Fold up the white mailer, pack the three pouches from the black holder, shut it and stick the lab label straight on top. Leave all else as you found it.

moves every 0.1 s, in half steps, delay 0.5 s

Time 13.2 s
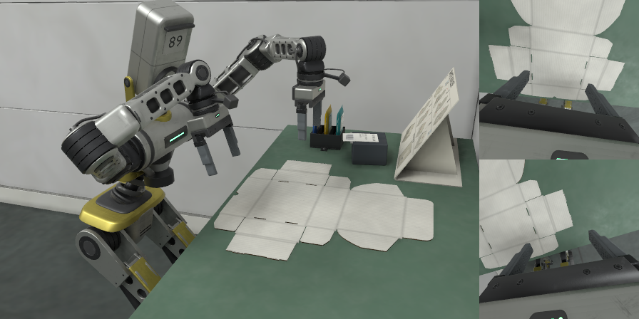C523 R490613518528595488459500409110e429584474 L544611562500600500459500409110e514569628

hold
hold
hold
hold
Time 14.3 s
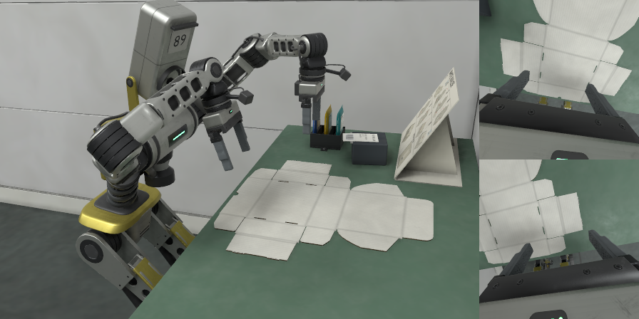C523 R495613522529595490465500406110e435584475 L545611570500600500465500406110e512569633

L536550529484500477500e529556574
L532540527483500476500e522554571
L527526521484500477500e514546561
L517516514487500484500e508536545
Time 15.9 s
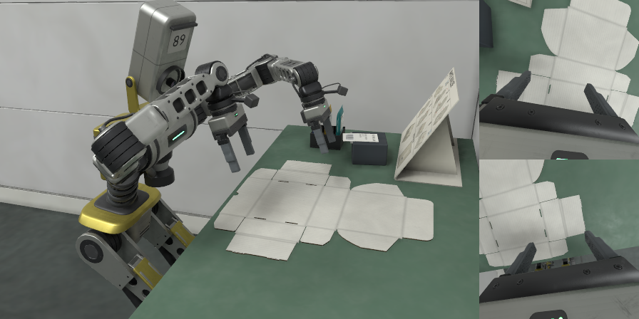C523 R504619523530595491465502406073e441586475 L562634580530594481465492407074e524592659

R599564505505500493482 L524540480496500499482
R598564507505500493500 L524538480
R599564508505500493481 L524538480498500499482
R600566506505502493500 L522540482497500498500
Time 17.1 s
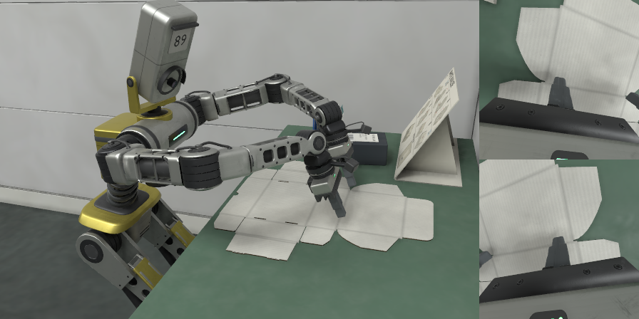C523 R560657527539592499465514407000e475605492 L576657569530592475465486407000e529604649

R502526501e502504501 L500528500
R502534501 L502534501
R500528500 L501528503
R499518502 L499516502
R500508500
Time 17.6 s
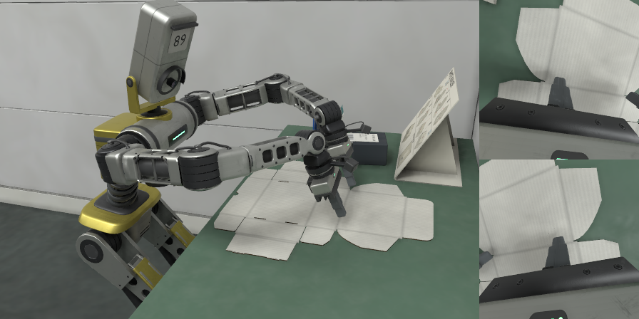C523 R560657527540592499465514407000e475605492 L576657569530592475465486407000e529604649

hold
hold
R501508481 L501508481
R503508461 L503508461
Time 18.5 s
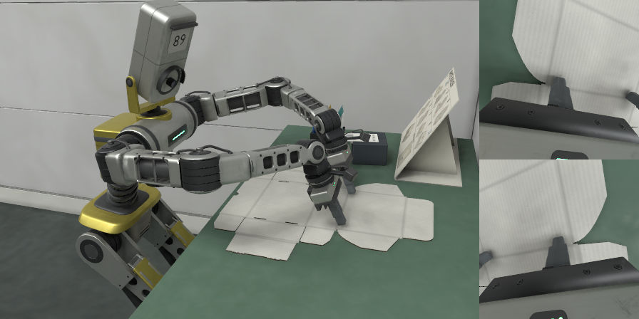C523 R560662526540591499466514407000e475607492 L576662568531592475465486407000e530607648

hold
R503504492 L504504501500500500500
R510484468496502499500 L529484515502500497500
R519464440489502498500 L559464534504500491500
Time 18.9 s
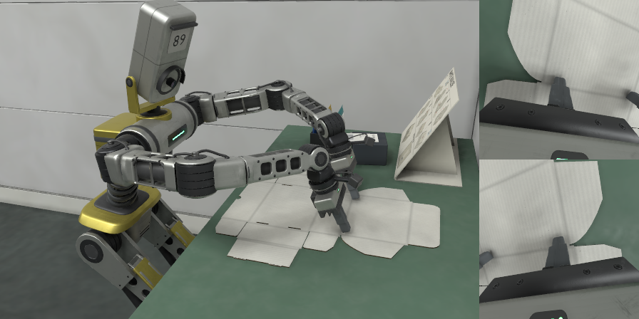C523 R561663517540592499465514407000e473608489 L577663560531592475465487407000e530608639

R528468417485502494500 L586470552505500486500
R533488399484502491500 L603488566507500483500
R537502387481502492500 L611502572507500483500
R534502395481502492500 L603502566507500483500
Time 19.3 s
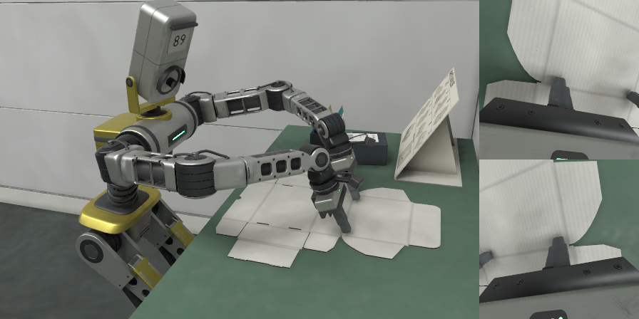C523 R561662516540592499465514407000e473608489 L577662560531592475465487407000e530608639

R520500439489502495500 L564502542505500489500
R508500478 L521500512
R501498498
L498498499501500498500
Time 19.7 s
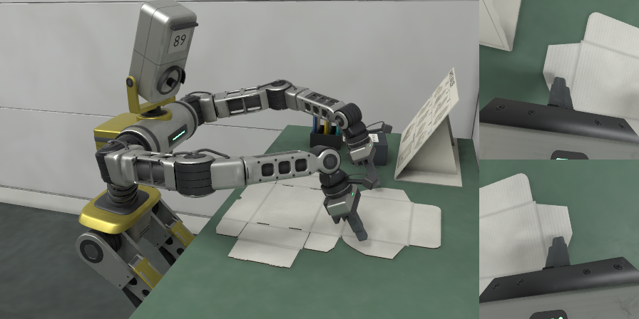C523 R568658496544589488464505407000e473607489 L597658572540589480464495407000e530607640

L500500500
hold
R500502500 L501502498
R500512500 L501512498
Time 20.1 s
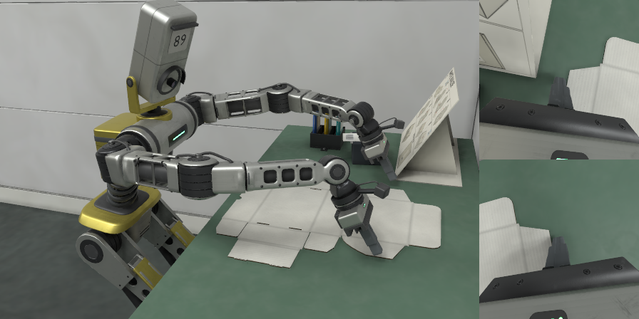C523 R571658485546587482463500407000e474609490 L608658579546587482464500407000e531610639

R502524501 L499524497
R503530499 L501530498
R503526499 L501526498
R500516500 L501514498
L500508500
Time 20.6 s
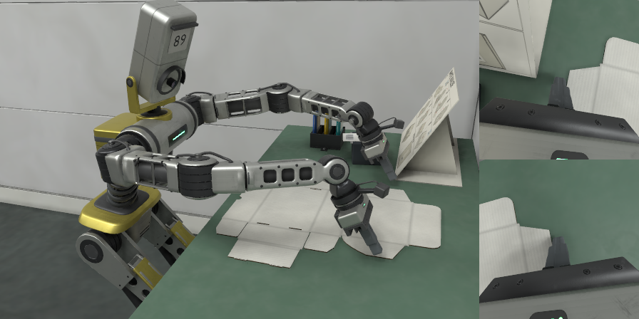C523 R571658485546587482463500407000e474609490 L609658580546587482464501407000e531610639

hold
hold
R505506511 L496506488
R510502521 L493504478
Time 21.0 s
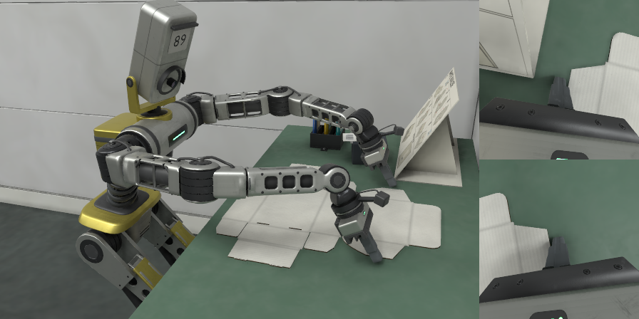C523 R572663485547587481463500407000e474612490 L609663579547587482464501407000e531612638

R510494524 L493494478
R506482512 L496484488
R504468508 L497470491
R505460513 L493460485
R507460522 L490458479
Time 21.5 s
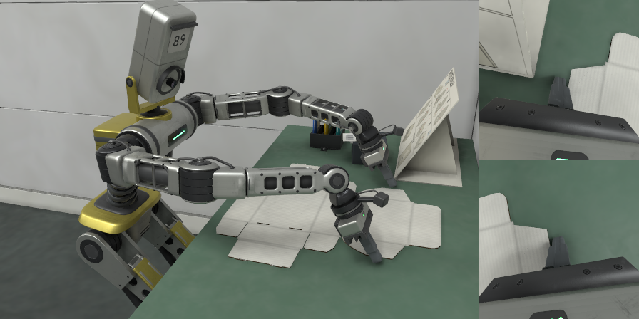C523 R572663485547586481463499407000e475612490 L609663579547587483464501407000e531612638

R509462526 L489458473497502501500
R501482506 L494460484
R490506479 L498468496
R489526473 L487486466
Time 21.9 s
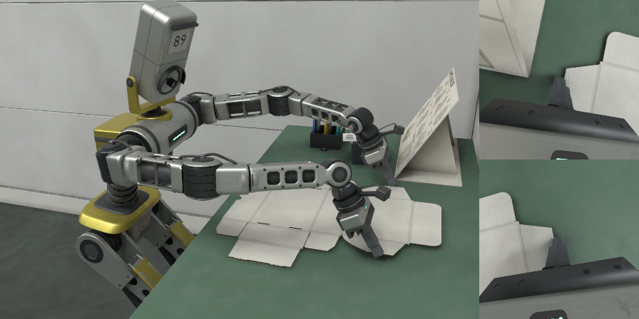C523 R573660487546587481463499407000e476610492 L608660577547587483464501407000e531611636

R494536481 L471506426
R497538491 L465538410
R499530497 L468562420
R501518503 L479566449
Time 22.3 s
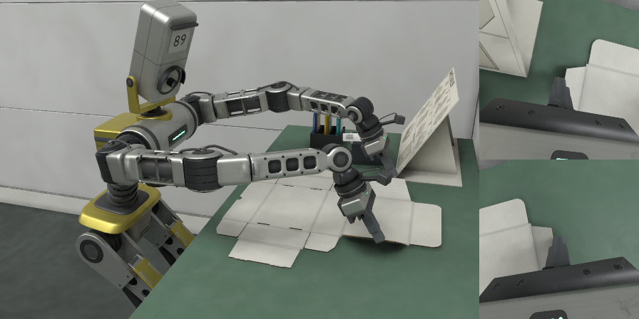C523 R573654489546587481463499407000e476608492 L607651574546587482463501407000e530606634

L490556479
L499532494
L498520499
hold
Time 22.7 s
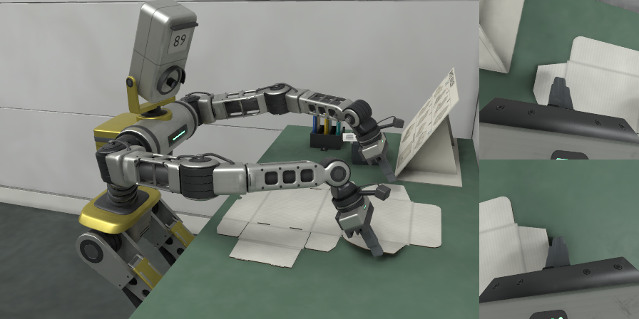C523 R572660485546587482463500407000e475611490 L602653561546587482463500407000e528608624

hold
hold
hold
hold
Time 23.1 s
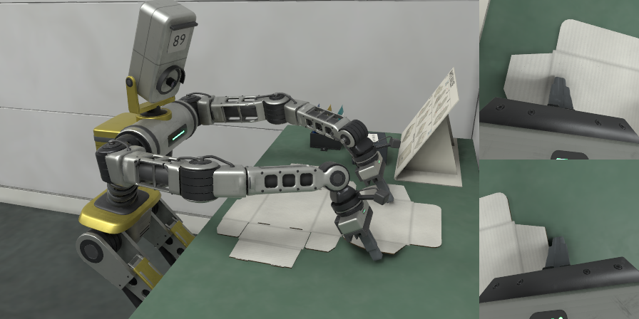C523 R572662486547587481463500407000e475612490 L599662554547586482464500407000e527612619

R504504498
hold
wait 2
R508504510500498500500
R515502520504498498500
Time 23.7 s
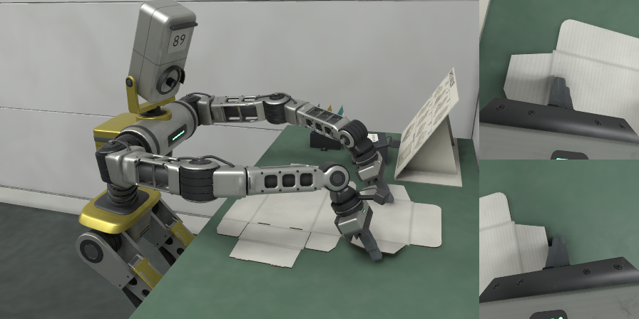C523 R572662485547587481463500407000e475612490 L599662554548586482464500407000e527612620

R516482523523498492500
R511462522545500485500
R517460536559500478500
R521468546560500476500
R525476559541498482500
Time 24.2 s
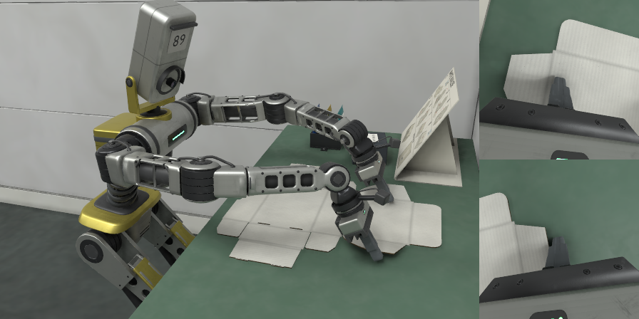C523 R573662486547586482464500407000e475612491 L599662554548586482464500407000e527612620

R526486564519498494500
R526500564
R524514560503500499500
R523530555
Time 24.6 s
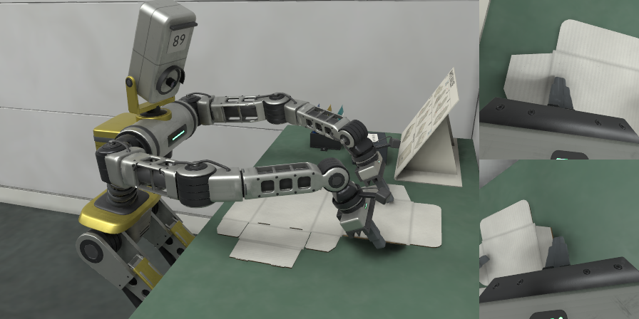C523 R575656491556583506465530411000e473614488 L599662554548586482464501407000e527612620

R521540551 L501516503
R517540536 L508488523e503484517
R510532521e509506511 L518458551501498503500
R503524509 L530448576
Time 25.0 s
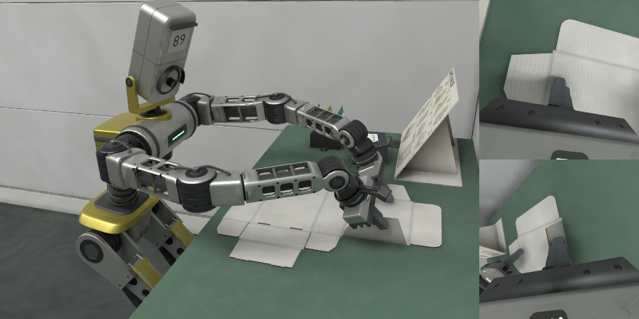C523 R581652506562575522469550419000e475616491 L599662554548586482464500407000e527612620

R499516504 L533468589
L536502593
R500510500 L532524583
L519538547
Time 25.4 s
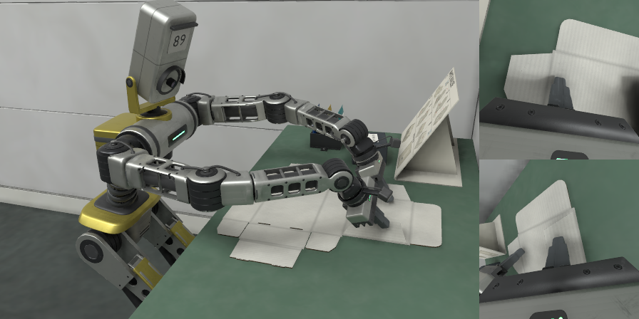C523 R584658514562575523469550419000e478619495 L599662556547587482463500407000e528611621

L505540511
L496528488
L493510478496500502500
L491484474476500510500
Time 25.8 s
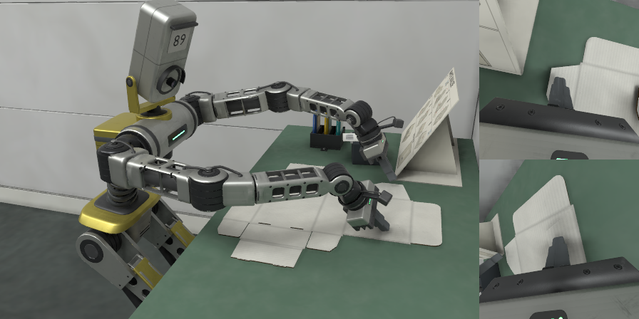C523 R585661516563574523469550419000e479619495 L607655574547587482464500407000e530607635

L489464470453500519500
L486460461441502522500
L482464451441502522500
L477472442460502516500
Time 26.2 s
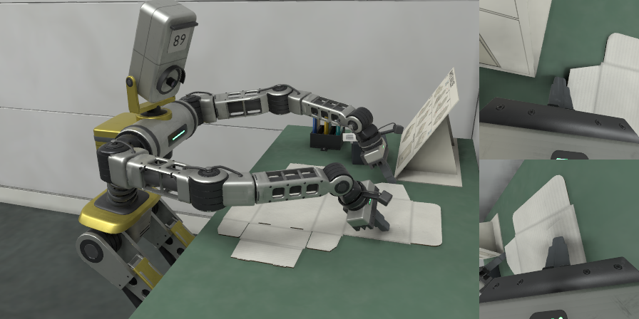C523 R585661516563575523469551419000e479619495 L608662579547587482464500407000e531611639

L476484437481502506500
L475498434493502503500
L476514437
L478528441
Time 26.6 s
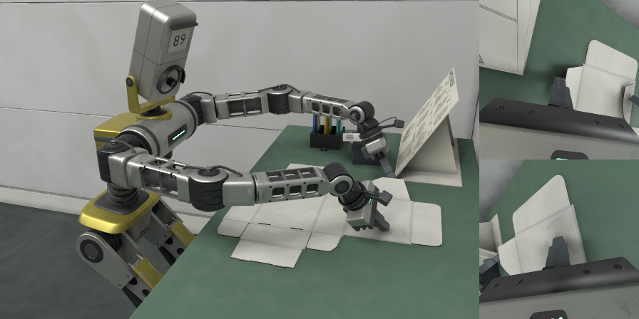C523 R585661515563575522469550419000e479619495 L607656574537582457467469411000e531613644

L480536448
R501506503 L485540463
R501504503 L488534475
L495522487
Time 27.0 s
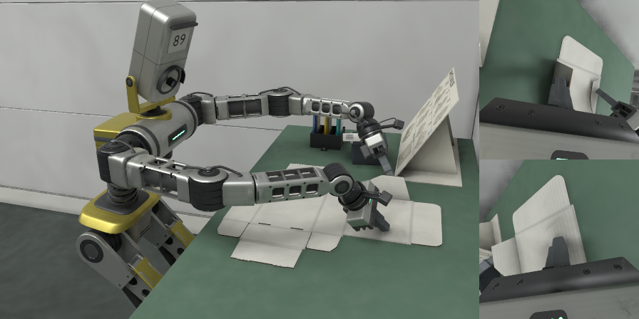C523 R585661515563575522469550419000e479619495 L601652560531575442469450419000e531615640

hold
hold
R489462473500498500500 L508462527499498502500
R478424448496496502514 L513422558502498501510
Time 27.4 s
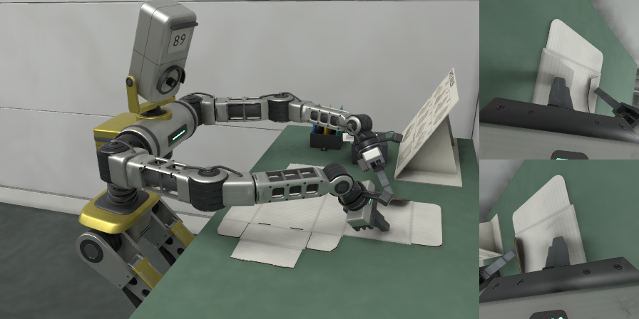C523 R585661515563575522469550419000e479619495 L598658551531575442469451419000e531618635

R470418445483498507500 L497412571514500500500
R468442468467498516540 L467432558530504502529
R473468493447498527500 L436452541547508503500
R479486512437498532504 L408466524555508504520e484426484
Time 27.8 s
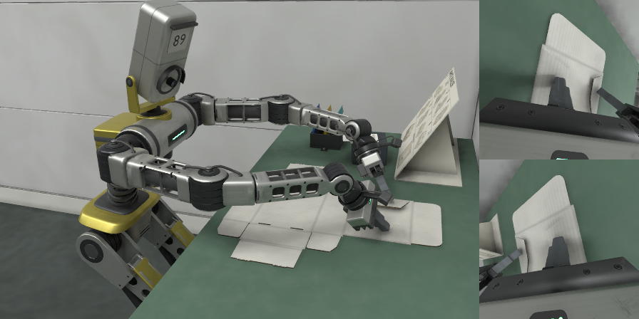C523 R585661515562575522469550419000e479619495 L598660550531575442469451419000e531619634

R494500513454500521500 L393492514547504503500
R505512503478502511500 L385518505532502503521
R508522498 L382536501521502505500
R510526500497500501500 L379542499515500506520
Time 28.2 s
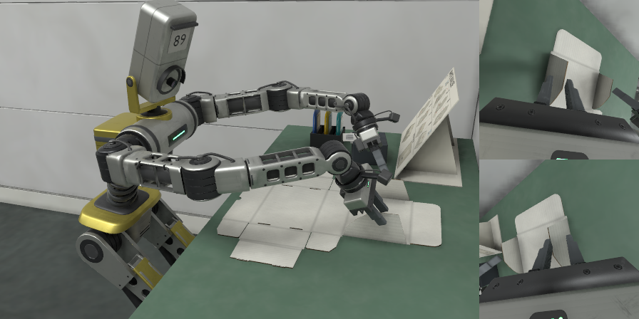C523 R578645506555583509467532411040e478606495 L594643564530584454468463412029e530605643

R512526496 L377544498514500505500
R514524497500500500488 L380548497512500504510
R514526497 L398560500511500502500
R514526497500500500473 L422570504
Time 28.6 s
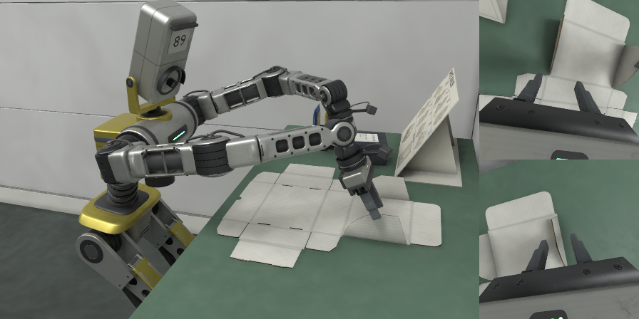C523 R577645508543589485465501406044e482603504 L573642566527594478466489407070e528596643

R509518497 L453558504503502502500e504510491
R503508499500500500484 L482536502
L496520499
L499522502
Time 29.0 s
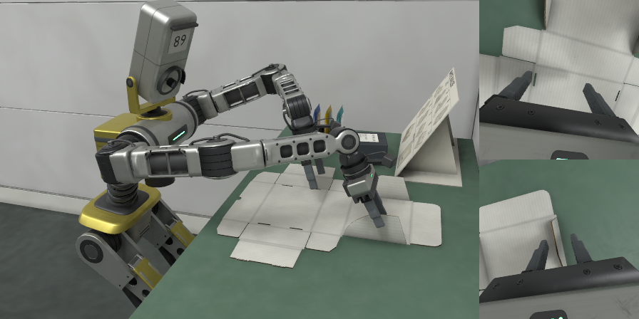C523 R580652507542589484465500406032e485607509 L544653566525596489466498406100e527595643

R502502501
L499522502
hold
hold
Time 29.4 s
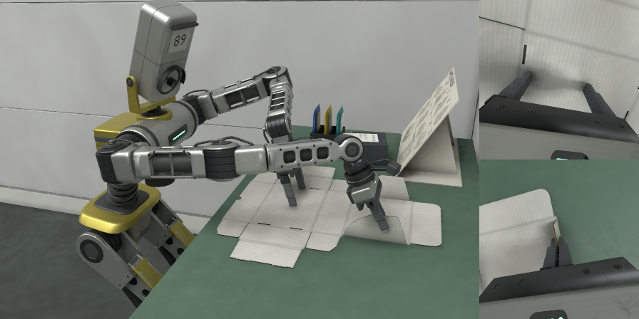C523 R581655507542589484465500406002e486609510 L536663566525596491465500406100e528596642

R489464505497500491500
R476426510494500481500
R456406518493500478500
R444404525495500479500
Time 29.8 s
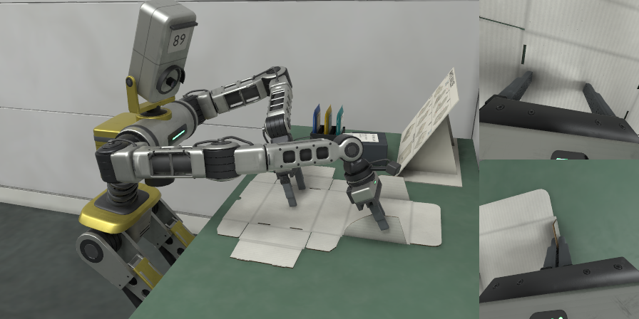C523 R581655507542589484465500406002e486609510 L536663566525596491465500406100e528597642

R429408529495500479500
R416412534494498477500
R402424539493498475500
R393440543493498475500e424456462
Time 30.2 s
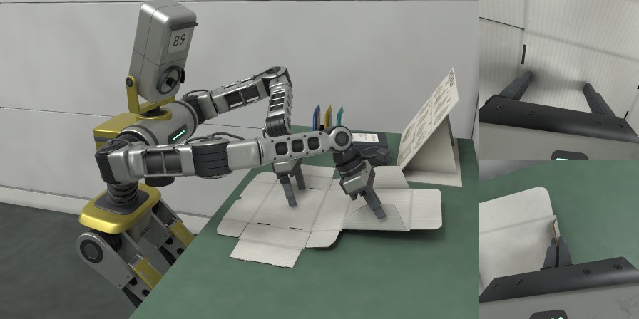C523 R578645508552583480465499406003e481603502 L536663566525596491465500406100e528597642

R445472523
R536508491505500513500
R585532471511500527500
R583538472510500521533
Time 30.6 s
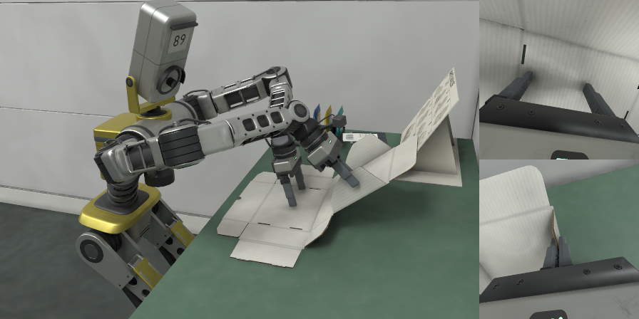C523 R561626514568569474465499406002e467591489 L536663566525596491465500406100e528597642

R560530476505500511500
R537520482502502504529
R499494497501502503500
R460450512
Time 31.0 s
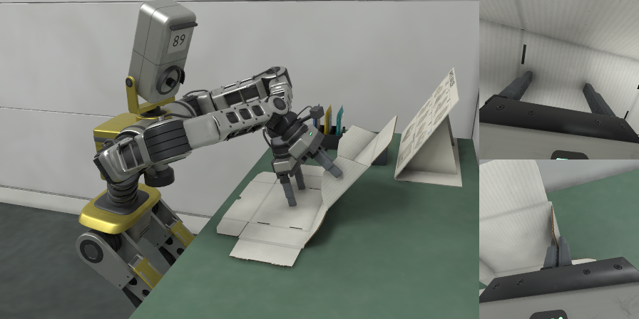C523 R558624516568569474465499406002e460586486 L536663566525596490465499406100e528597642

R456444514
R479476505
hold
hold
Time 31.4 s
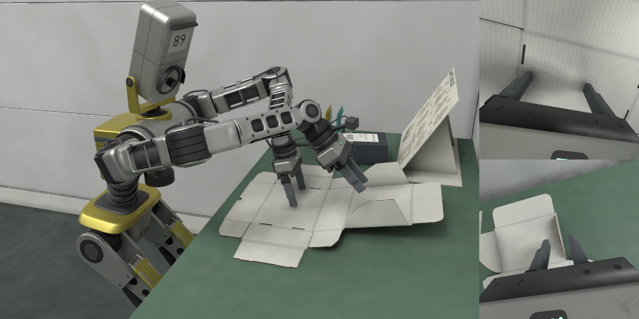C523 R568629512561576478466500406036e470591492 L536663566525596491466500406100e528597642

R501504498504502501494
R504518488532518503500
R504532476559534507494
R502540470570540507500
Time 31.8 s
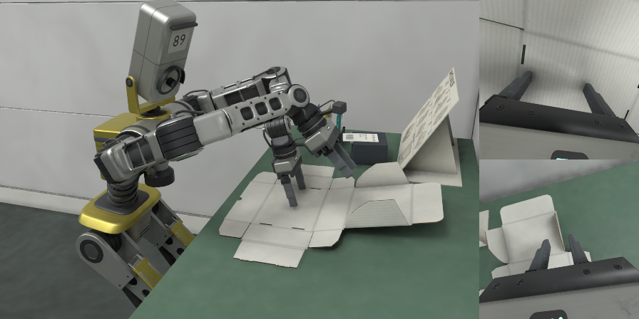C523 R561621514561576477465500406036e466587491 L536663566526596491466500406100e528597642

R502540472573540507495
R503540471573540507500
R503540471573540507493
R503544471576542509500
